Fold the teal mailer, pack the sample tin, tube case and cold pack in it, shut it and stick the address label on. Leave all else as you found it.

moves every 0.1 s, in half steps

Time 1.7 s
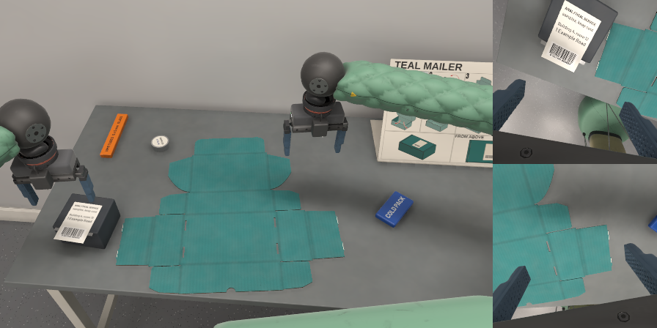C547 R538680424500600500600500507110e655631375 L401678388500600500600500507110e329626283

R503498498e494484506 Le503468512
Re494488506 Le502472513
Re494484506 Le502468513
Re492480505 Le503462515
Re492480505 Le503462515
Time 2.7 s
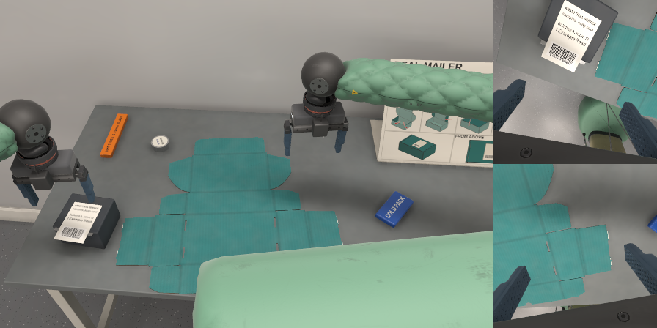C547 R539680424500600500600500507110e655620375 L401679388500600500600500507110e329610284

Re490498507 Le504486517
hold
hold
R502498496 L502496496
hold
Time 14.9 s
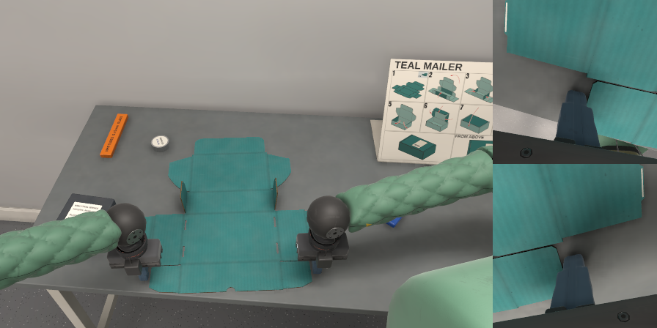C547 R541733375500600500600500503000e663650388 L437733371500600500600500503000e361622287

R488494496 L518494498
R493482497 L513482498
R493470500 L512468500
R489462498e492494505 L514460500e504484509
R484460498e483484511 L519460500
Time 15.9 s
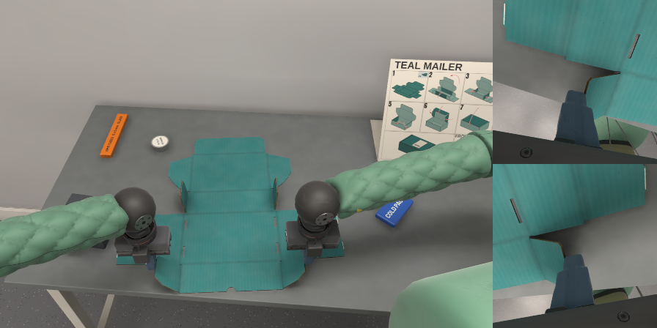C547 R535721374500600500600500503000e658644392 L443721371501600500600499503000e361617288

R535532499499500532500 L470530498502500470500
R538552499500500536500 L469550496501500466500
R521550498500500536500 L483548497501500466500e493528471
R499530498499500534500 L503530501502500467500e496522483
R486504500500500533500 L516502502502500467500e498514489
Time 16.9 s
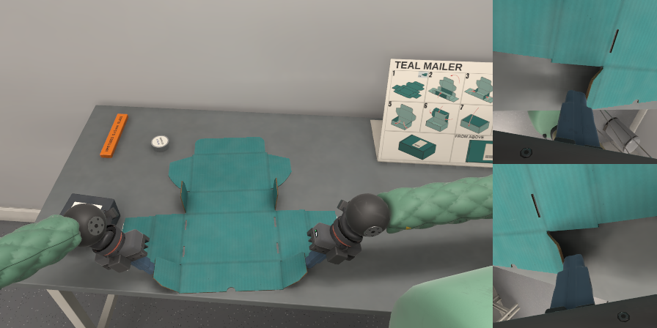C547 R534724374451587499587549503000e685655374 L444724371549587502587451503000e357624272

R454480499 L550480500499500498500
R448490498 L557490499
R446496497 L560496501
R442504495 L562504500
R446514495500500500500 L555514500501500502500
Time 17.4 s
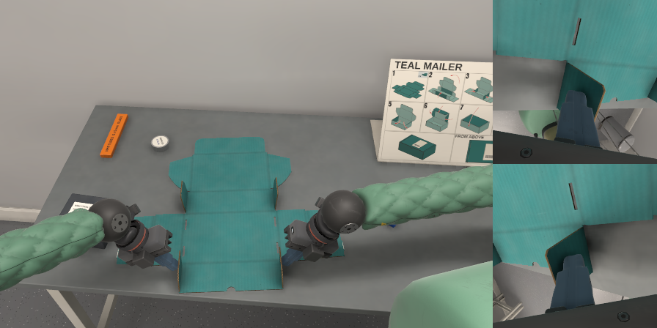C547 R521722374451587498587549503000e672658381 L457722372550587501587450503000e359625280

R455522496499500496500 L549520499501500504500
R465528497501500490500 L540526500499500510500e521506561
R473532499501500487500 L533530500500500514500e521502561
R482528498501500490500 L523528499500500512500e516504547
R488524496 L518524498
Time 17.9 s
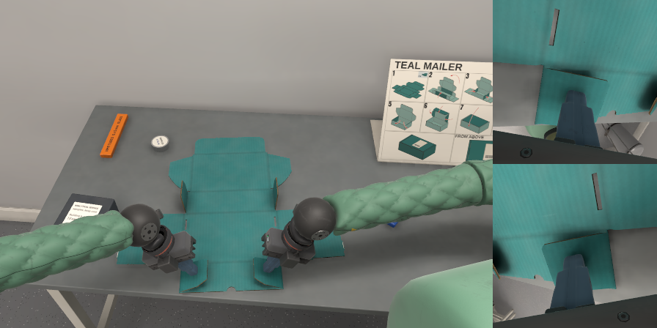C547 R510729374457590498590543503000e658662387 L468729372543590501590457503000e363626292

R493518497e483508504 L511516498
L506508498
R502490496500500500500 L501490497500500500500
R511460498501500497500 L493458497499500503500
R519436500500500493500 L484436498499500506500
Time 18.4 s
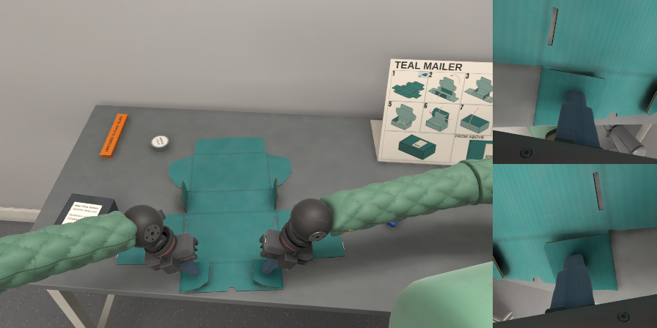C547 R510728374459591499591541502000e657660388 L467728372541591501591459503000e363625291

R527434497501500490500 L479434497500500512500
R529440497500500486500 L476440496500500514500e499468498
R531444499501500483500 L475444498499500517500e499466503
R525454502508500483526 L475450502504506517540e501470502
R522468505519502485500 L475456509511518517540
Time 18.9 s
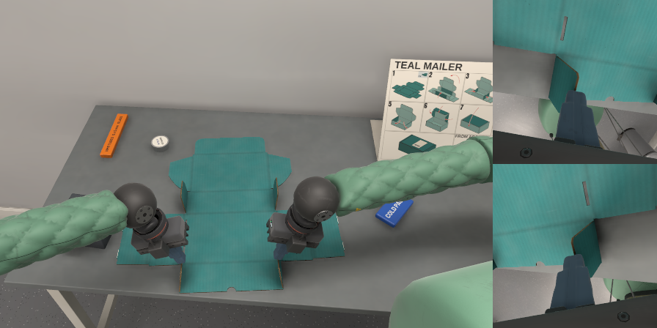C547 R516714374470595500595530503000e657648391 L462714372531595501595469503000e361617287

R519472504529504486500 L477458520517526515540
R519478500532506484500 L479466530520530516540
R516482495532504484500 L484470537520530516540
R515490490533504485500e451478520 L487474542517530515530
R510498486533504485500e442486521 L487476546519530514500
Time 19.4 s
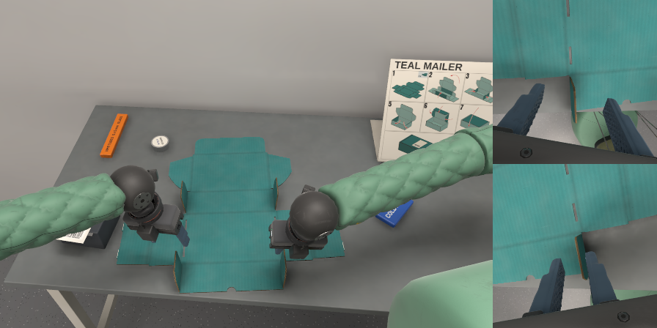C547 R521709374485595529599515505026e648641396 L455705380518598511595486473070e361612288

R506502484533506485500 L487478549520530516500
R501506487533506485500 L487480546520528516500e510488527
R495506492533504485500 L491480544519528514500e509484525
R492504496526504488500 L495484532514520510500e510494522
R494500499513502494500 L498490516506510506500e504498514
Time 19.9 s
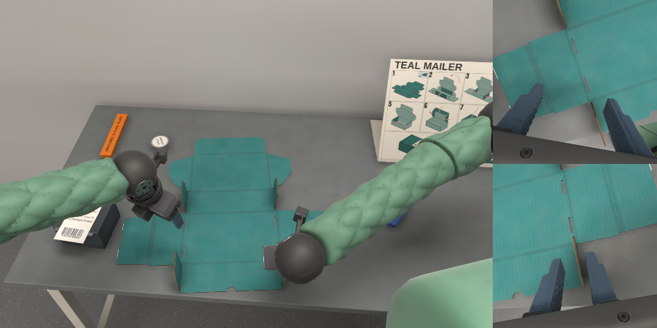C547 R520710371498584554600501503026e630641400 L452700392510597524586503449070e363609292

L501496502
L502494499501500502500
hold
hold
R502516499
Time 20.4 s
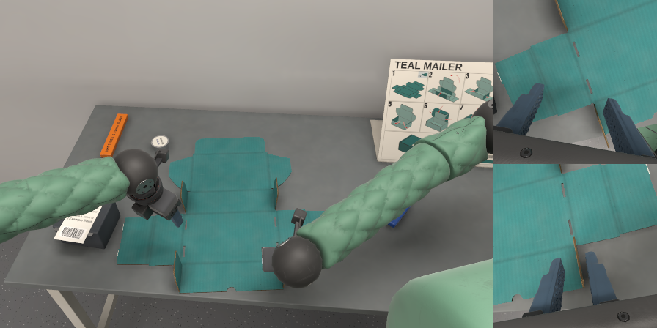C547 R520710372498583556600500503026e629641401 L452700393509597524586505448070e363609293

R503540498
R503566498 L503498498
R503578498
R503562498
R503540498
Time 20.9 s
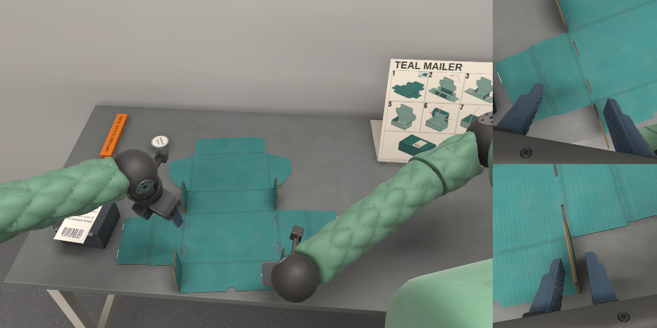C547 R520726372498583556600500503026e628650399 L452700393509597524586505449070e363609293

R502516499
hold
hold
R501496497500500500494
hold
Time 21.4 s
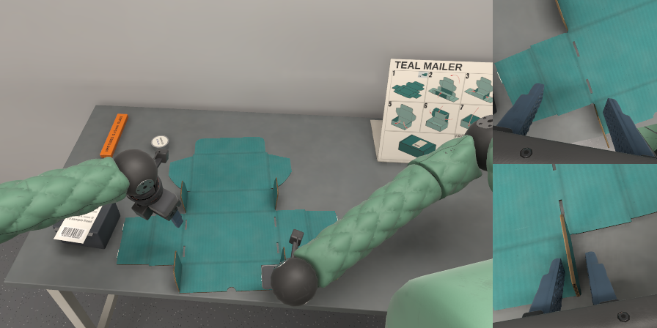C547 R520728372499583556600500503020e628651399 L452700393509597524586505449070e363609293

R503498498
R503498498501500502494
hold
R502498499500500500495
hold
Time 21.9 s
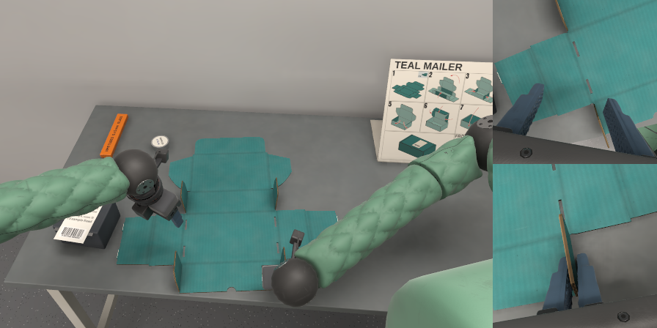C547 R521728372498583556600500503008e628651398 L452700393509597524586505449070e363609293

R502498499500500500497
hold
R502496499500500500497
hold
hold
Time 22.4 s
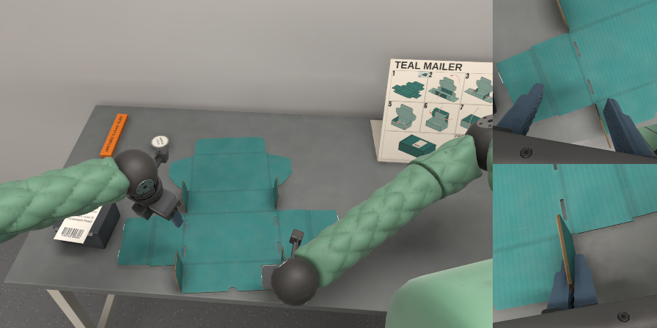C547 R520728372498583556600500503002e628651399 L452700393509597524586505449070e363609293

R502498499498500501504 L502498499501502502500
R501492502486500500500 L506498501503512505500
R502488503470500498500 L508500504505524511500
R503484508461500499500 L510500505507532514500
R504486509458502499500 L510500505507532514500
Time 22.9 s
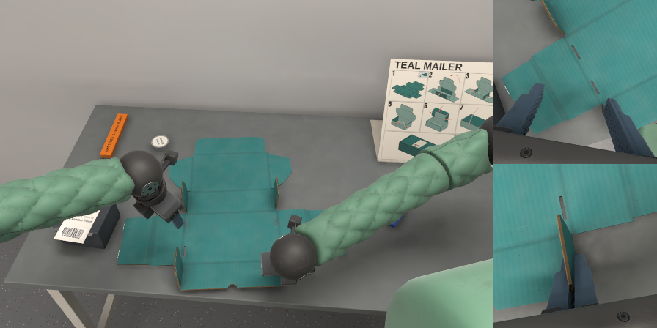C547 R520726373499593537600500504002e634648398 L453701394506596527575513435070e364609295

R503486508458502499500 L510500505507532514500
R501488509457500500500 L509500506507532514500
R501490509457500500500 L509500506507532514500e511492524
R500490512457502500500 L509498506507530514500
R500490512458502499500 L509498506507530514500
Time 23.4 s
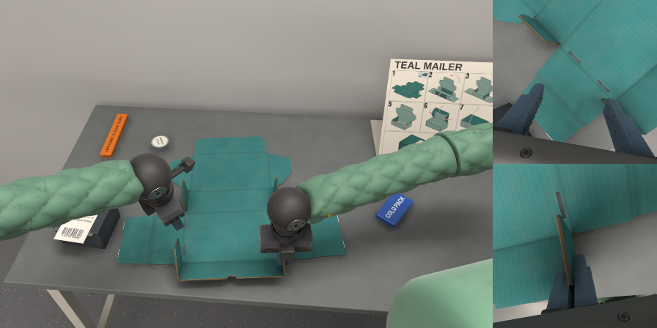C547 R520723376500600501600500503003e642646397 L455702396502595531551526418070e366607298

R503492512458500499500 L510500505507530514500
R500494512457500500500 L510500505507532514500
R502494513457500500500 L510500505507532514500
R502496513458500499500 L509500506507532514500e513494523
R502496513458500499500 L509500506507532514500e513492523
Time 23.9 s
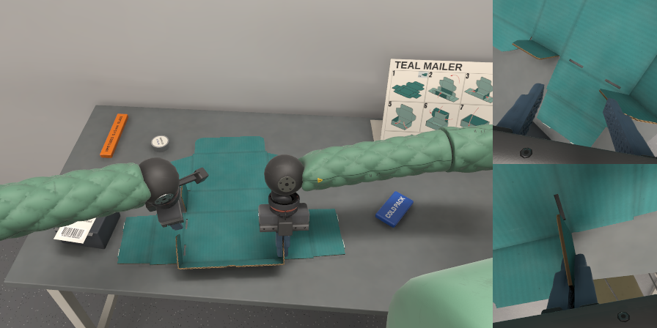C547 R520722380501593465600501503003e645650395 L457703398500593537521536409070e367606301

R503498512458500499500 L509498506507530514500e511494521
R502500513460500497500 L510500505507528514500
R500500512460500497500 L508510502505518508500
R500502512457500497500 L504520499502508503500
R503504512457500497500 L501526497
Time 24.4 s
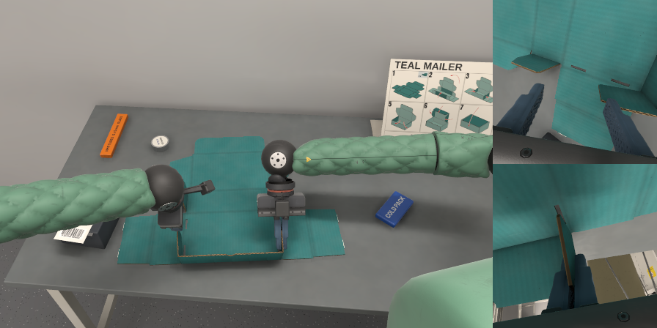C547 R520722384502574433600500503003e641658394 L458706399499591541502541409070e368606304

R503504512458500499500 L502528496
R502506511460500497500 L502530496
R502508511463500498500 L503526498
R502506506477500498500 L501520494
R502504499493500500523 L501514494
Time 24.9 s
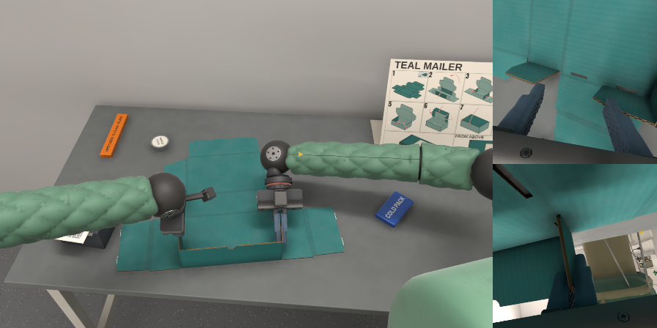C547 R520723387502551414600500503003e635667392 L458711399499591541503541409068e369609305

hold
hold
R502498499
R499496503
R488490510
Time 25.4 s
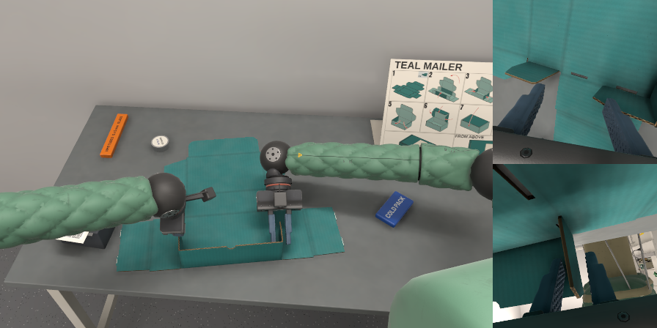C547 R520723387502551414600500503026e635667392 L458711399499591541503541409068e369609305

R477480523
R481464536
R494450549e469468518
R504446564e469468518
R509454580e463472517
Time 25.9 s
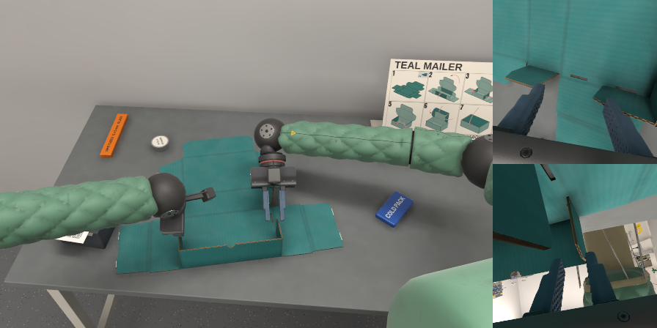C547 R516714398502552414600500503026e629661395 L458711399499591541503541409069e369609305

R511472586e459474515
R511480591e449456521
R510488589e438456522
R508492588e428454521
R504496576e429466516
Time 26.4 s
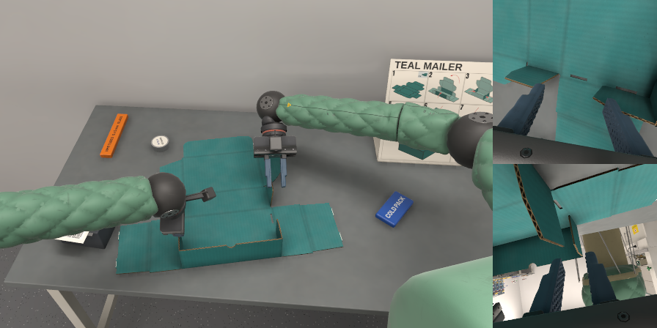C547 R518710424502551414600500503026e619650400 L458711399499591540503540409069e369609305

R503496560
R503500534
hold
hold
hold
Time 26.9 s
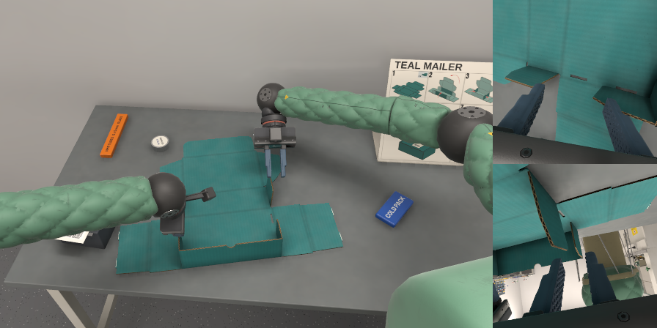C547 R519710430502551414600500503026e614647401 L458711399499591540503540409069e369609305

hold
hold
R485518510499488498500e419498500
R474542522499478498500e372502495
R476556511502482499500
R494564494
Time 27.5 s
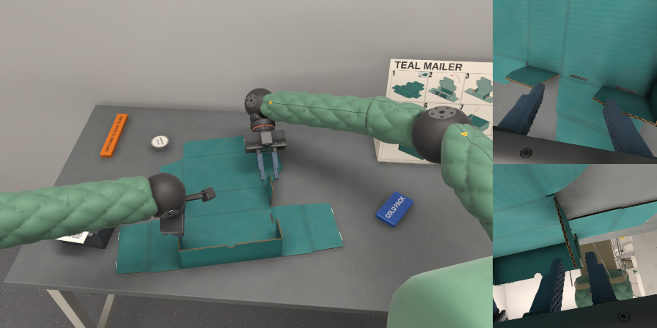C547 R514718433511551415599499513026e599647401 L458711399499591540503540409069e369609305

R508552483
R508532480
R504510488
R500502493
R501498497 L501508497
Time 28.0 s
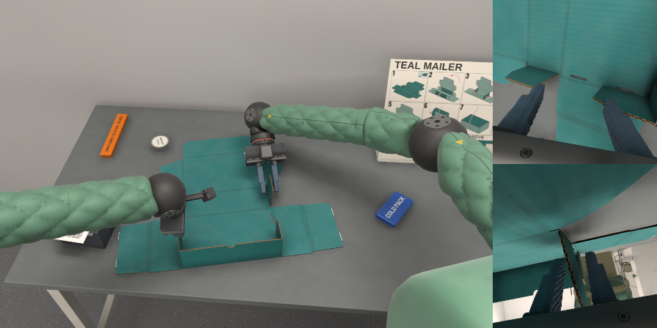C547 R515726430512552415599499513026e600652400 L458711399499591540503540409069e369609305

R502498499500500500494
R503498498
hold
R503496498500500500494
R502496499
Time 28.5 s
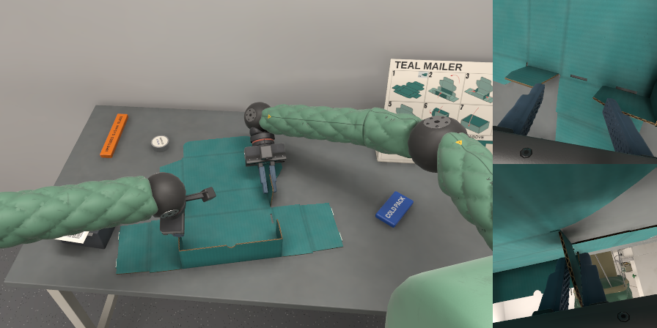C547 R515726430512552415599499513014e600652399 L458711399499592540503540409069e369609305

R502498499500500500496
R501498497
R502498496500500500497
hold
R504498499500500500497
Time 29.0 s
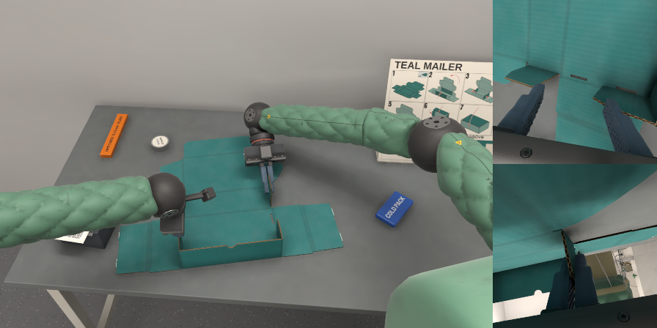C547 R515726430512551415599499513003e599652399 L458711399499592540503540409069e369609305

hold
hold
R505494497508500502504
R507490493524498504500
R508488490538498504500
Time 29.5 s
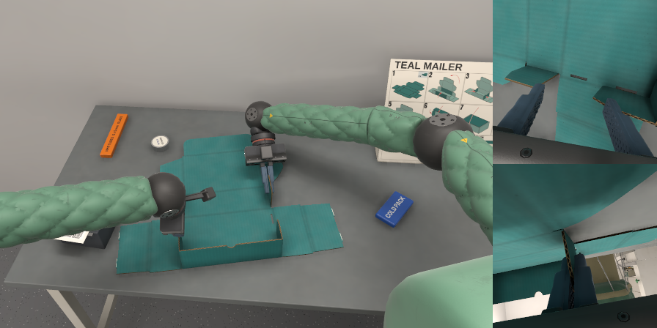C547 R515726429510557418599500512002e604650400 L458711399499592540503540408069e369609305

R507486488543498503500e544450512
R507488488543498503500e540450510
R504488488544498505500
R504490488544498505500
R504492488544498505500
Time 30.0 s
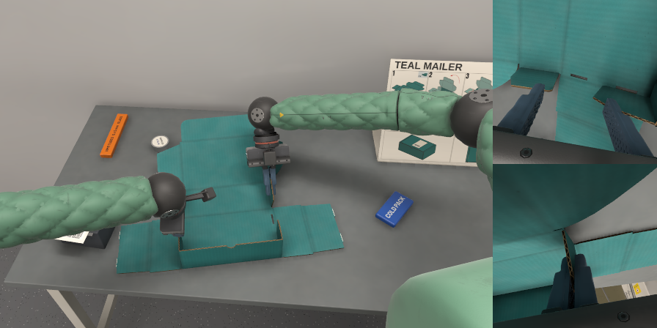C547 R515723426507583444599500512003e619637402 L458711399499592540502540409069e369609305

R505492485542498506500
R506494484542498506500
R505494485541498504500
R503496483543500503500e519466500
R503498483541500504500e510466501
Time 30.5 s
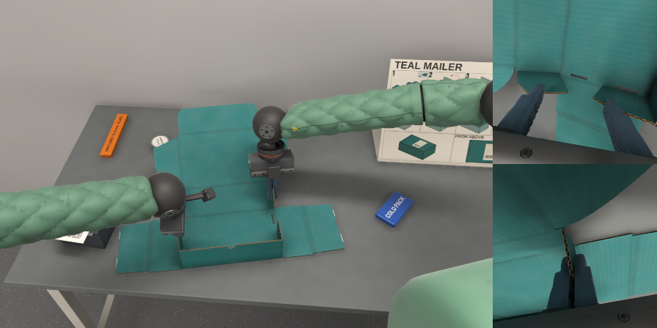C547 R516722423503598478599499512003e630626402 L458711399499592540502540408069e369609305

R503498483541498504500
R503500483541498504500
R503502483541498504500
R505502485535498503500 L499510498497496499500
R504502488528498503500 L499512498492492498500
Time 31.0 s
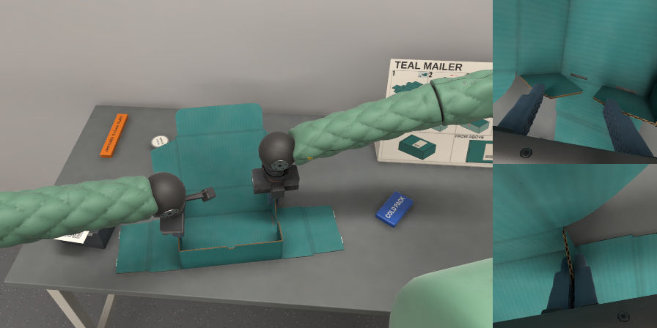C547 R516723419498599514599500512002e633618402 L458711399499592539503539408069e369608305

R504502492523498502500 L498514497487488499500
R503502493520500501500 L499514496483486499500e516496532
R503504491523500502500 L499518496478488500500e521494539
R504506488533500502500 L501522497472494497500e528496546
R506510487538500504500 L502524499466498496500e530502550
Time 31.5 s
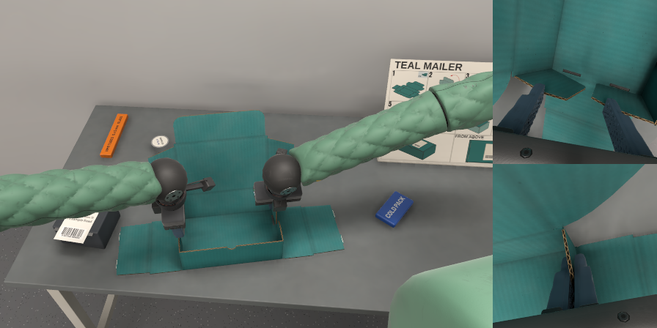C547 R517723417496594534599500512002e633618402 L457713399497597524512524404069e373605312

R506512487538500504500 L502526499466498496500
R505510490528500503500 L503526498473498496495
R503508493514500500500 L501522497
L500522500496500501500
hold
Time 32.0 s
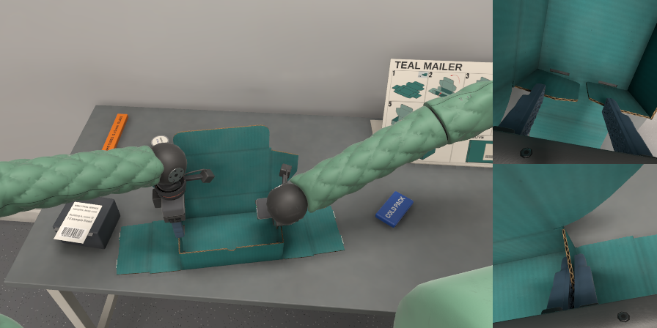C547 R517724415493583556599500512002e631621402 L457715398500600503513503401068e376605317

hold
hold
R501504502497500499523
hold
hold
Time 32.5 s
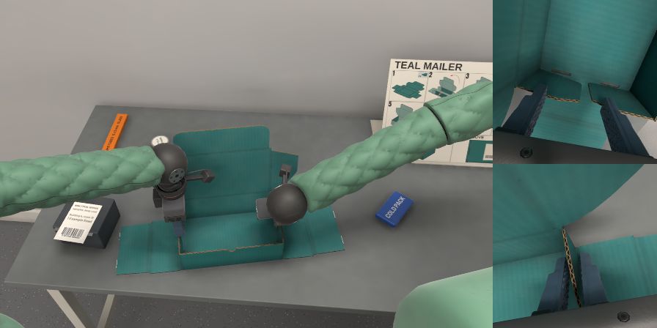C547 R517725415493583556599500512025e631621402 L457715399499600504513504401063e376605318

R502500499500500500500
R496492493
R485482484
R482462473494500499500
R497442466486500497500
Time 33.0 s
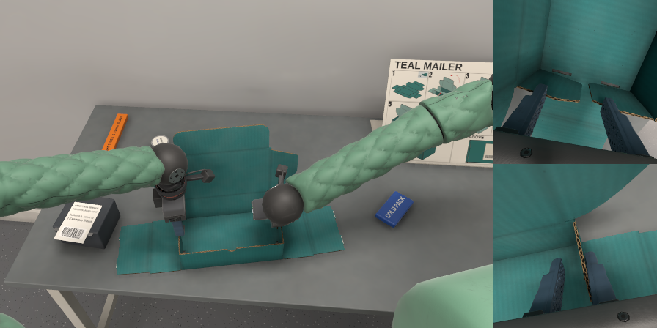C547 R514722412494584555599500512025e629620403 L457715399499600504513504401063e376605317

R522434461479500497500
R554442458476500496500
R579464460475500498494e581470481
R593490467475500498500e592484476
R601508475473500496500e594496472
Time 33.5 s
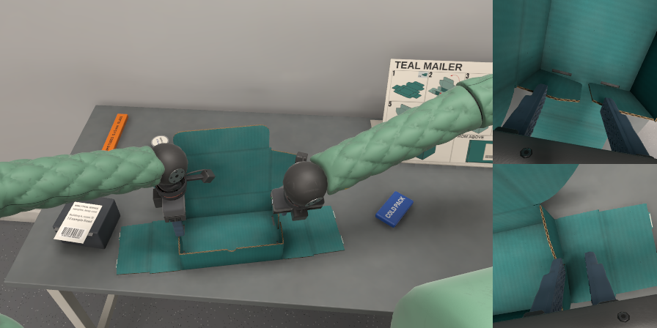C547 R529711402496593536599500513019e646610399 L457715399499600504513504401063e376605317

R600514477473500496494e592502469
R600518477473500496500e594508465
R600520477473502496496e590506462
R598526479473502496500
R588536481476500496497
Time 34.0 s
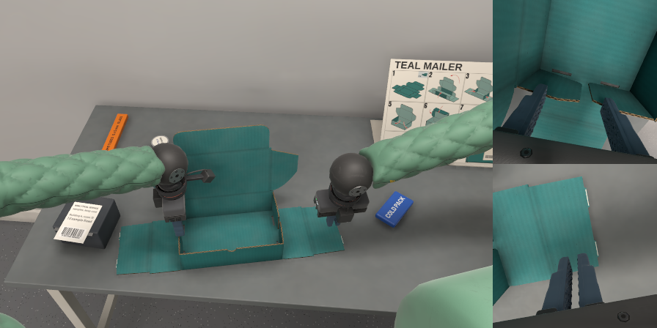C547 R554716397499599514599499512009e670611389 L457715399499600504513504401063e376605317

R572544486479500497500
R549544492482500498497
R524532496487500499500
hold
R499502498
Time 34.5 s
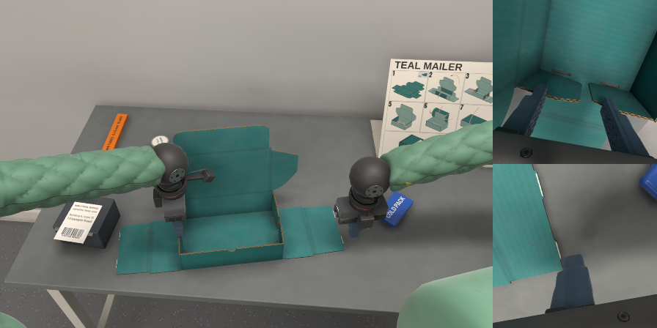C547 R566725395500600500599500512000e679616384 L458715399499600504513504401063e376605317

R499498498
hold
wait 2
R497498499
hold
hold
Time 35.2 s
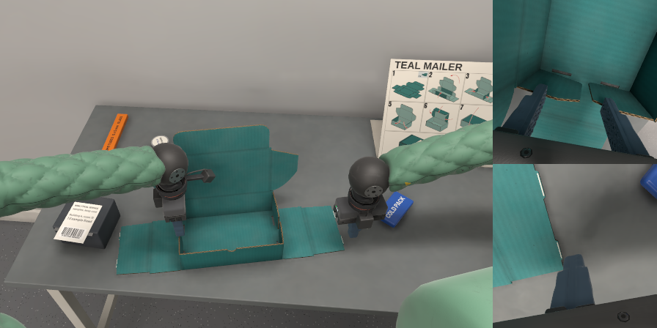C547 R565725395500600500599500512000e678616385 L458715399499600504513504401063e376605317

hold
R498524489e487512509
R498548482500502500500e479526511
R495544484
R491524494500502500500
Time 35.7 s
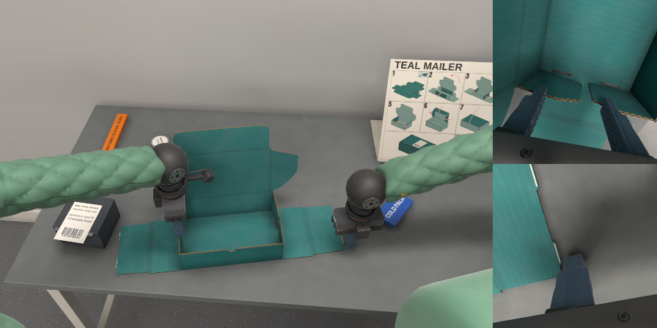C547 R564733393500600500599500512000e676619386 L458715399499600504513504401063e376606317

R486508497
R486500497
R489490498499500503500
R490478499500500507500
R488468500499500517500
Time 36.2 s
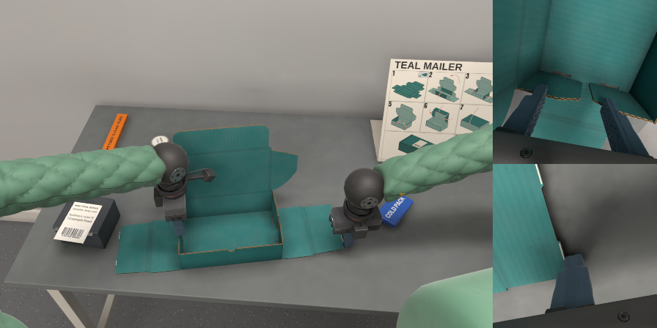C547 R563731392498600500599502511000e675620386 L458715399499600504513504401063e376606318

R486462497497500528500
R481460496495500537500
R476460496497498540500
R470464498496498538500e546514468
R465468497497500535500e534514475
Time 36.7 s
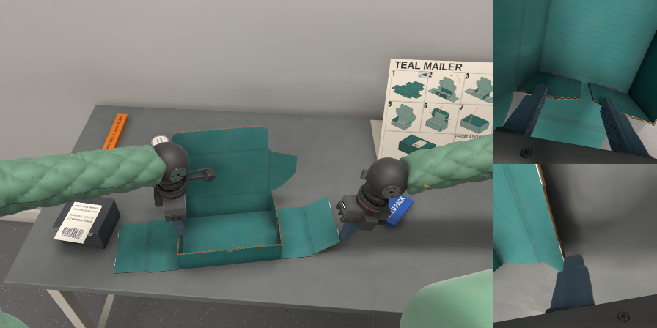C547 R559723392471596496595529511000e689621377 L458715399499600504513504401063e376606318

R457470497498500533500e519514485
R455474494497500528500
R452480493498500518500
R452498493499500510500
R461546495500500500500
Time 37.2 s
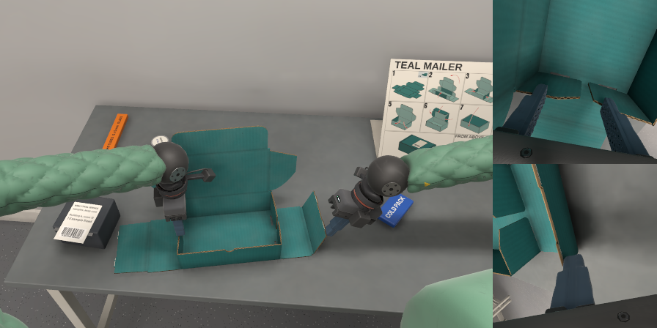C547 R547718391453588495587548510000e690624376 L458715399499600504513504401063e376605318

R473588496501500494500e448542534
R485576495501500494500
R491540497501500494500
R491490497502500492500
R485450495502500492516
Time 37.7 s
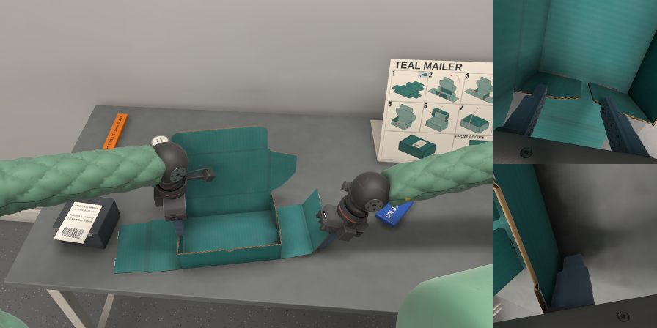C547 R544730390458590495590543510000e682630382 L458715399499600504513504401063e376605318

R478432495502500489500 L498520494496500498500
R471432495500500486538e458454530
R461438495496498483500e437454539
R451448494492496481526e420458545
R443462494486494483500
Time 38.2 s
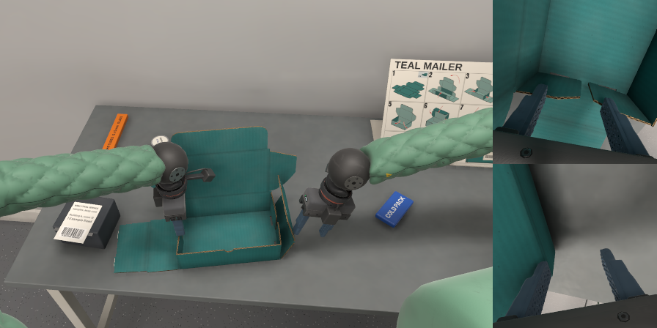C547 R536714389470595493595531511058e671618389 L458715399500600504513504401063e376606318

R438472493484494487512
R437486491483496492500
R440498492482496495500
R444516491482494498500
R448528493482494498492
